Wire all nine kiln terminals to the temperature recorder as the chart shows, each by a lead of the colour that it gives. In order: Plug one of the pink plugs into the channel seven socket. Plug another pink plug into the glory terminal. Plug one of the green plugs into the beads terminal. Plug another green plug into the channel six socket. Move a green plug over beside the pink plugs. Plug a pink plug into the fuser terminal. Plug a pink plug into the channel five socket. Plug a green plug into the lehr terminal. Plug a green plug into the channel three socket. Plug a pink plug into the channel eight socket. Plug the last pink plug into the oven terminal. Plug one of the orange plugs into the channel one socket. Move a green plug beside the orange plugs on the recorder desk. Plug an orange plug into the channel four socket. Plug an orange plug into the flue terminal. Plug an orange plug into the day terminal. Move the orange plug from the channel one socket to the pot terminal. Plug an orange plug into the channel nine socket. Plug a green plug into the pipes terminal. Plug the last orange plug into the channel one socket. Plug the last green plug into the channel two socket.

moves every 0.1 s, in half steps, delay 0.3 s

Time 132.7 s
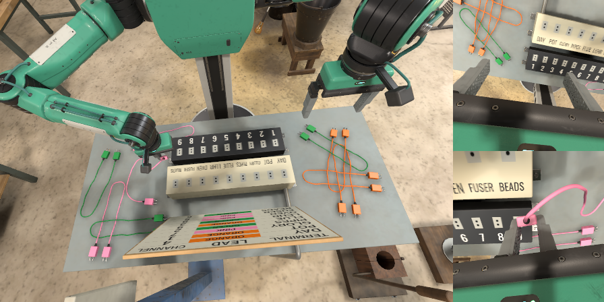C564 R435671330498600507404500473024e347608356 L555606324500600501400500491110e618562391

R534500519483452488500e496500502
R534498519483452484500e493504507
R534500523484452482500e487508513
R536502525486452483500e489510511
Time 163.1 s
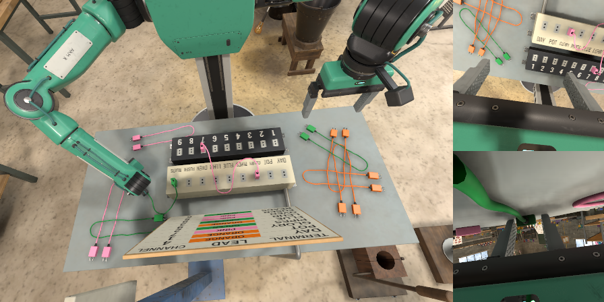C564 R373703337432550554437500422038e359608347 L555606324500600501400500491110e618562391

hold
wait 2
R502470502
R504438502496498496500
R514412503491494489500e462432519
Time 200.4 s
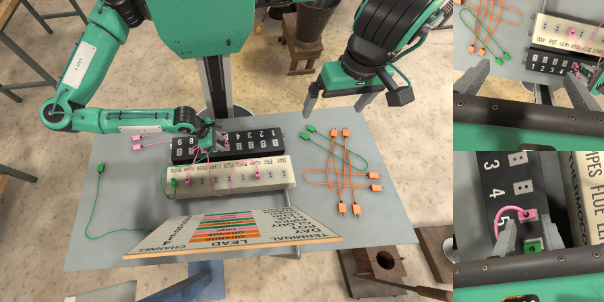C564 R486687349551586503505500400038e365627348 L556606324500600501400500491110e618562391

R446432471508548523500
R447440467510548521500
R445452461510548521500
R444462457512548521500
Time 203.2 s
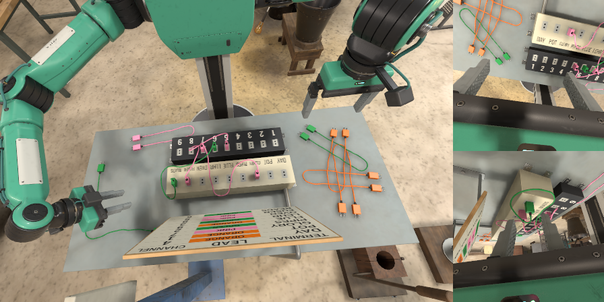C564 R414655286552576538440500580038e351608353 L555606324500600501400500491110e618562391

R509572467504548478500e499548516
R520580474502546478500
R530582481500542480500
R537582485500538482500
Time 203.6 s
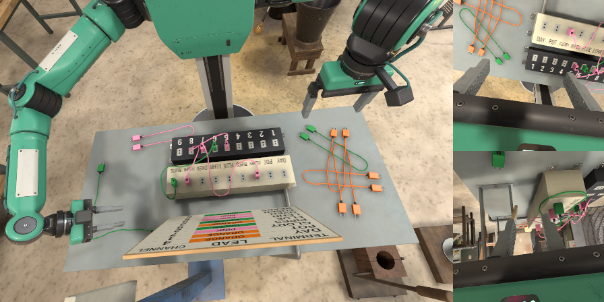C564 R410667276574564520474500596038e350617356 L555606324500600501400500491110e618562391

R537570489499526488500
R531556495498512496500
R518528500498504500500
hold
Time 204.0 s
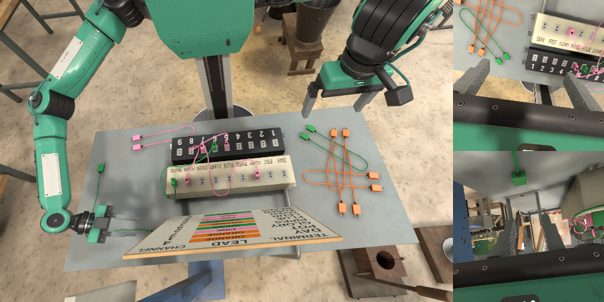C564 R416685270586551495506499600038e350630361 L555605324500600501400500491110e618562391

hold
hold
R502498502
hold
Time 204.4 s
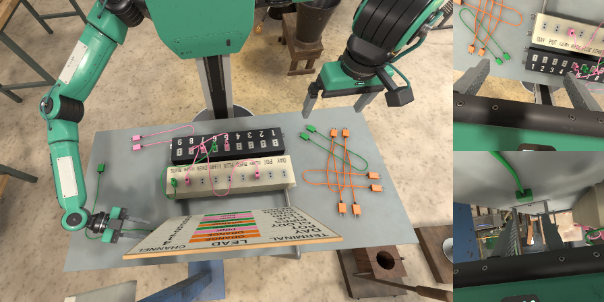C564 R420693269587549490512500599038e353635362 L555606324500600501400500491110e618562391

R504498502
hold
hold
hold
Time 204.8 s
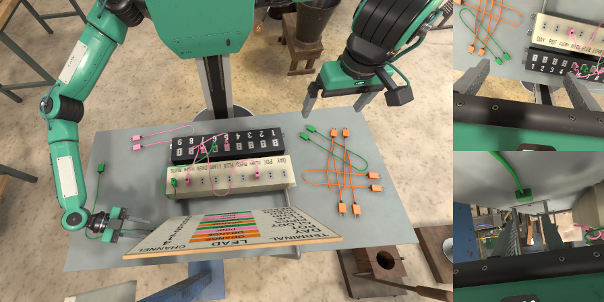C564 R420693269586549490512500599038e353635362 L555606324500600501400500491110e618562391

R512510499
R524526498e526510484
R526534498
R520532498
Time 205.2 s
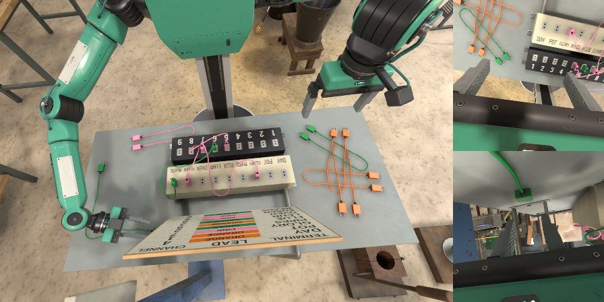C564 R420693269586549490512500599038e353635362 L555605324500600501400500491110e618562391

R516526501
R512520503
R506512503
R504506500500500502500
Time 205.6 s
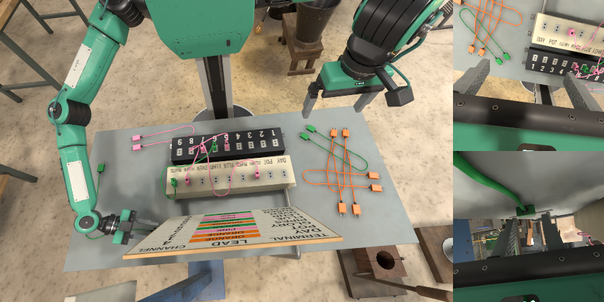C564 R426701268587549490511500599038e358638359 L555606324500600501400500491110e618562391

hold
hold
R500498504500500500462
hold
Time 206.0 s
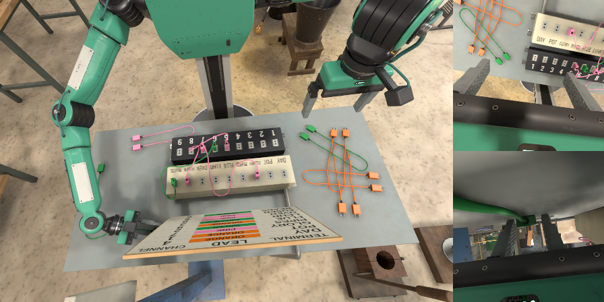C564 R427703268586550490512500599038e360640359 L555605324500600501400500491110e618562391

R500498502
hold
hold
hold
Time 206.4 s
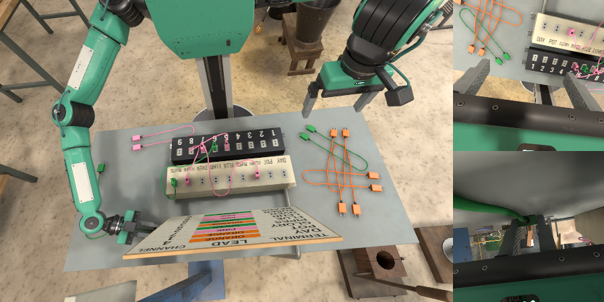C564 R427703268586550490511500599024e360640359 L555606324500600501400500491110e618562391

hold
hold
hold
R498498502
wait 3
R496470496
R493440493500494502500
R489416509499480510500
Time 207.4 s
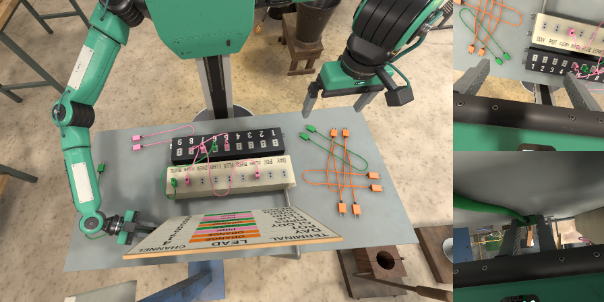C564 R427703268586550490512500599024e360640359 L555606324500600501400500491110e618562391

R490406527501466516500e486434477
R488402539500456520500e492430473
R490406545498452522500e496430476
R492414547496452522500
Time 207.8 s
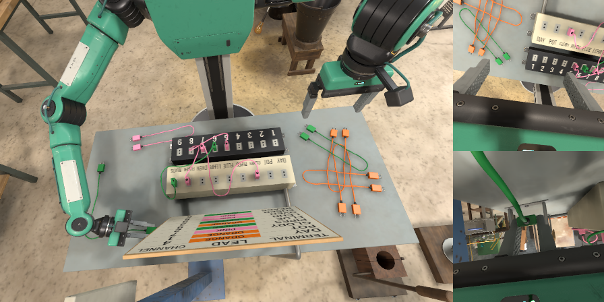C564 R425690269584554498502501600024e357634357 L555606324500600501400500491110e618562391

R492420547494452522500
R492424547492450521500
R492426545490450521500
R492430545488450519500
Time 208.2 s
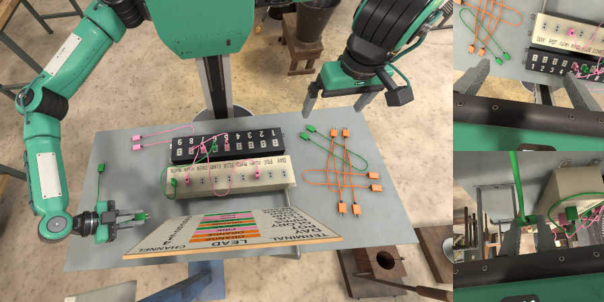C564 R422671278570567524467501594024e354619353 L555606324500600501400500491110e618562391

R492434543486450519500
R494436544484450517500e505452488
R496438544483450514500
R498440542481452514500
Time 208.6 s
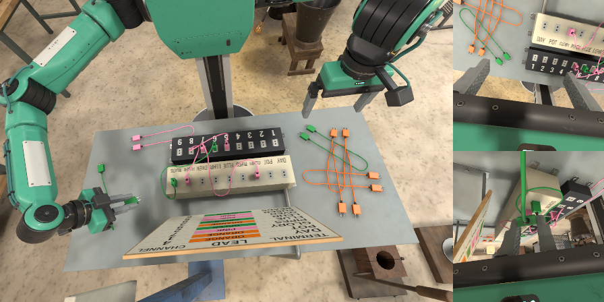C564 R420655288546579539435501576024e353608351 L555606324500600501400500491110e618562391

R502442542481452512500
R504446543479452510500
R506450543479452506500
R512454545480452504500
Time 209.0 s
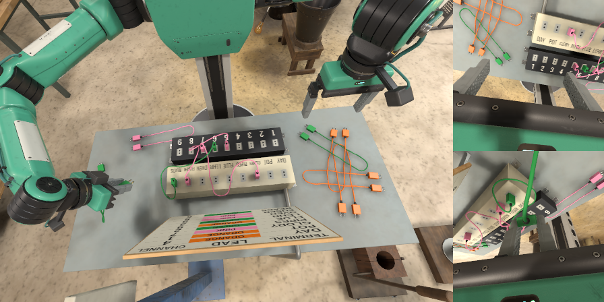C564 R419642297521589539411501546024e352598351 L555606324500600501400500491110e618562391

R520458546478452504500e496476504
R528468547478452502500e496478504
R538476548478452498500e502482500
R546484542478452496500e504494496
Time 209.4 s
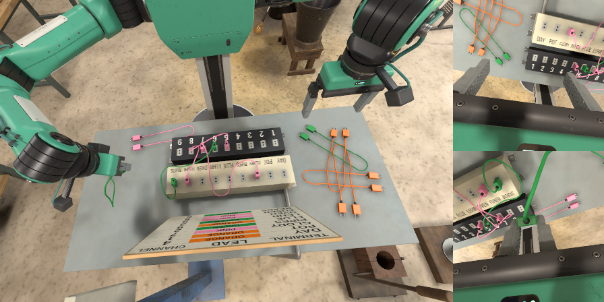C564 R421632306504596528401501510024e350592352 L555606324500600501400500491110e618562391

R553490537478452494500e511500491
R562496530479452492500
R566502524479452490500
R571502514479454488500
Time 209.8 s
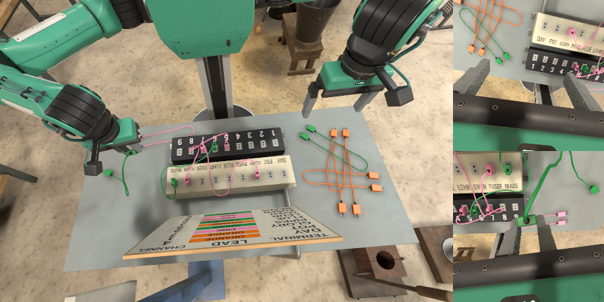C564 R429627315498599513403501477024e349589353 L555606324500600501400500491110e618563391

R576506507481454486500
R576512499483452484500
R577518493484452482500e528520480
R574528485484452480500
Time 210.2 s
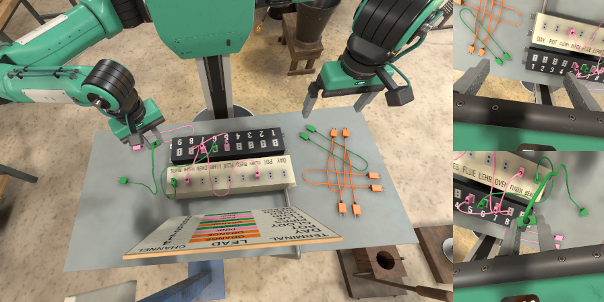C564 R446628320505600494420500439024e354589349 L555606324500600501400500491110e618562391

R570538480486452481500
R564550478490452479500
R556562477490454477500
R546576480492454477500
